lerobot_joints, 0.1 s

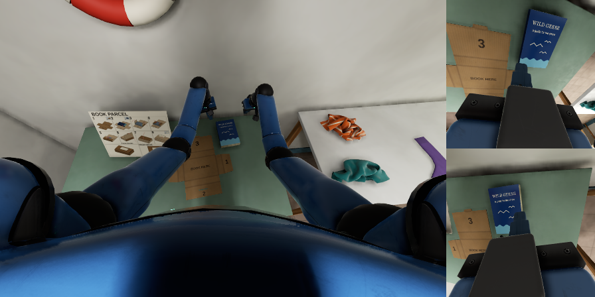R joints -6 36 63 12 -79 -10, 712 -102 218, 32 24 -91, 30 -94 -15, 0. L joints -9 40 59 8 -95 24, 662 96 216, 4 -15 -99, 24 -96 15, 0. Torso joints 817. Base. Camera 95 2 923, 46 2 -89, 4 -100 0
{"right_j1.pos": -6.0, "right_j2.pos": 35.9, "right_j3.pos": 63.1, "right_j4.pos": 12.3, "right_j5.pos": -78.5, "right_j6.pos": -10.1, "right_grip.pos": 0, "left_j1.pos": -8.5, "left_j2.pos": 39.6, "left_j3.pos": 59.2, "left_j4.pos": 8.2, "left_j5.pos": -95.3, "left_j6.pos": 23.6, "left_grip.pos": 0, "t1.pos": 817.3, "forward.pos": 0.0, "left.pos": 0.0, "turn_left.pos": 0.0}

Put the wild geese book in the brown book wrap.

{"right_j1.pos": -6.0, "right_j2.pos": 35.9, "right_j3.pos": 62.9, "right_j4.pos": 12.3, "right_j5.pos": -78.4, "right_j6.pos": -10.2, "right_grip.pos": 0, "left_j1.pos": -8.5, "left_j2.pos": 39.7, "left_j3.pos": 58.8, "left_j4.pos": 8.2, "left_j5.pos": -95.1, "left_j6.pos": 23.6, "left_grip.pos": 0, "t1.pos": 817.3, "forward.pos": 0.1, "left.pos": 0.0, "turn_left.pos": 0.0}
